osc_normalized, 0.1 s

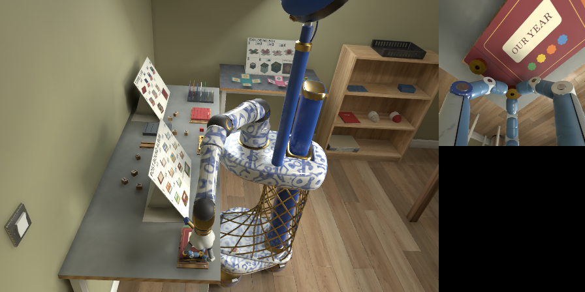R 188 596 39, 1 -1 -100, -92 -40 0, 16, tips 0 -16 133, 14 8 133, -13 8 133. Base. Camera 67 1292 1060, 10 -80 -59, -98 -17 7

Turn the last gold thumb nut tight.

[0.000, 0.000, 0.000, -0.001, 0.000, -0.197, 1.00, 0.000, 0.022, -0.013, -0.029, -0.017, -0.026, 0.028, -0.016, -0.026, 0.000, 0.000, 0.000]
